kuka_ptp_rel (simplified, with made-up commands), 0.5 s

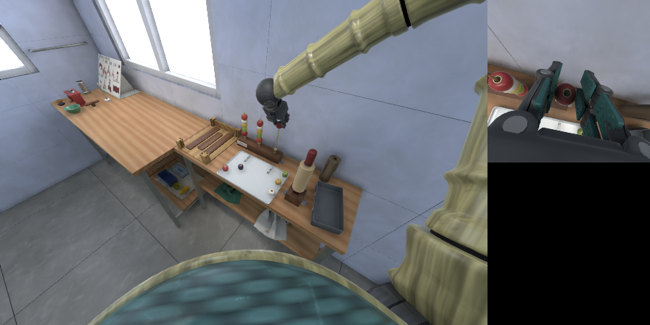R joints 144 22 28 115 85 59 -62, 770 -244 240, 48 -43 -77, -67 -75 1, 31. Torso joints 573. Head -6 46. Camera 130 -8 642, 69 -7 -72, -10 -99 0

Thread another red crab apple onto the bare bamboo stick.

PTP_REL {A1 -5.10, A2 -1.29, A3 -1.67, A4 0.65, A5 -6.05, A6 -1.98, A7 6.85}
GRIP(25.7)
